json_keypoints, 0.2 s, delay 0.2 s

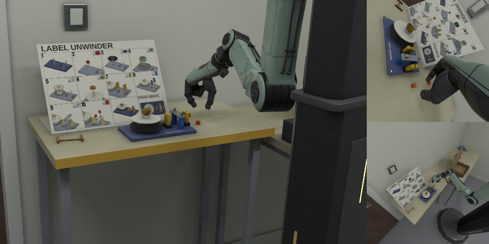R 534 -135 924, 15 -25 -96, 85 53 0, 16, tips 19 31 149, 20 80 150, 8 52 90, -14 49 80. Base. Camera -688 893 1372, 75 -59 -31, -61 -79 4
{"arm": {"points": [515.4, -105.3, 1039.1, 518.4, -144.8, 924.4, 548.9, -125.9, 924.4], "thumb": [19.2, 31.3, 148.5], "index": [20.2, 80.3, 149.6], "middle": [8.2, 52.3, 89.6], "ring": [-13.5, 48.5, 79.6]}, "base": [0.0, 0.0, 0.000]}

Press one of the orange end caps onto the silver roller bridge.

{"arm": {"points": [515.5, -99.0, 1030.1, 518.2, -138.0, 915.2, 549.1, -120.0, 915.4], "thumb": [19.5, 31.4, 148.5], "index": [19.7, 80.5, 149.5], "middle": [8.2, 52.2, 89.7], "ring": [-13.6, 48.5, 79.7]}}
